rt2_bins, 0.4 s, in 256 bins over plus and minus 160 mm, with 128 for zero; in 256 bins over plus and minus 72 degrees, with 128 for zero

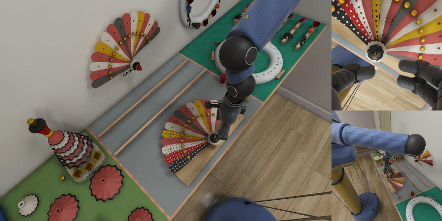R 477 -189 902, 1 1 -100, 52 -85 -1, 37, tips 0 -31 159, 15 29 160, -15 29 160. Base. Camera 377 166 1590, 40 -32 -86, -71 -70 -8

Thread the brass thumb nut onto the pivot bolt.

0 134 55 129 127 128 85 193 128 128 128 128 128 128 128 128 128 128 128 128
